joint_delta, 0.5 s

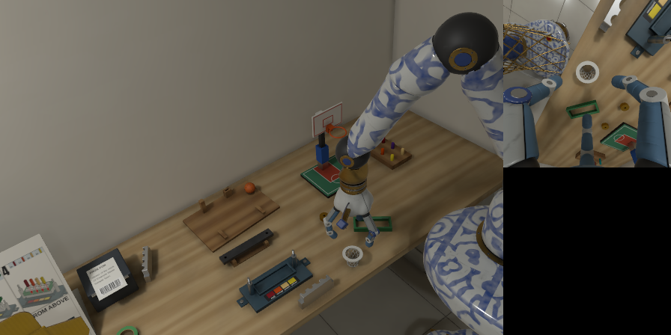R joints -31 23 -12 129 10 29 26, 388 118 113, 0 0 -100, 97 -26 0, 84, tips 0 -50 146, 43 25 147, -43 25 147. Torso joints 575. Base. Camera -29 798 1002, 57 -52 -63, -75 -64 -15

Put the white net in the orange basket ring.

R513561534503531433485499t500500500i500500500m500500500 B500500500
